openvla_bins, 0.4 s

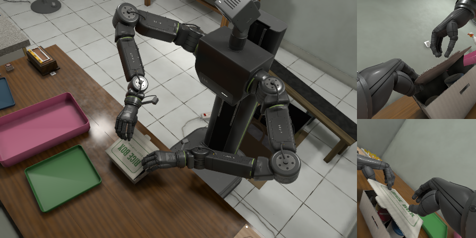R -183 66 1069, -10 96 27, -20 24 -95, 13, tips 13 26 105, 17 52 105, 3 52 105, -11 53 102, -23 54 92. L -122 156 1049, -86 34 38, 49 34 80, 1, tips 12 -29 104, 18 -43 105, 3 -43 105, -11 -42 102, -24 -40 91. Base. Camera 994, 9 -64 -76

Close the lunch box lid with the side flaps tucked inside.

149 146 129 145 114 130 42 128 128 128 128 128 128 128 128 128 128 128 128 128 128 128 128 128 128 128 128 128 1 128 128 128 128 128 128 128 128 128 128 128 128 128 128 128 128 128 128
